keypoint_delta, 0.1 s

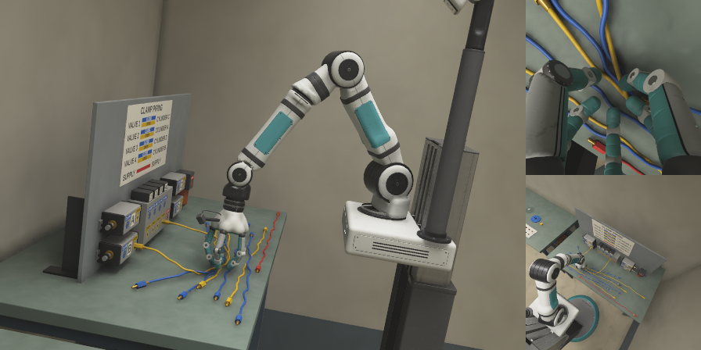R -33 537 1454, -5 99 -13, 31 14 94, 40, tips 0 -35 147, 23 -8 147, 14 19 147, -14 20 147, -23 -7 147. Base. Camera 565, 3 19 98, 99 -15 0

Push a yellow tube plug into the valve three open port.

R500498499498498497501500505t500499500i500500500m500500500r499500501l500500500 B500500500
